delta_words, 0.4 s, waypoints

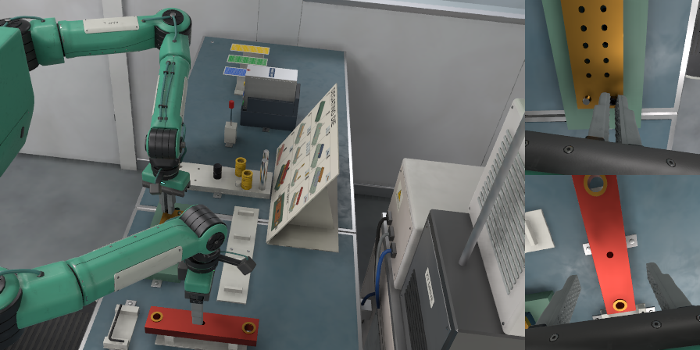R -57 937 718, 0 100 -1, -9 -1 -100, 78. L -174 1004 1065, 1 100 1, -95 1 30, 8. Base. Camera 1070, 5 63 77, 100 -7 0

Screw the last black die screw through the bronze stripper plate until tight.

R right 1 up 1 near 1 L down 1 near 1 cw 56 tipleft 1 close 8 B500500500
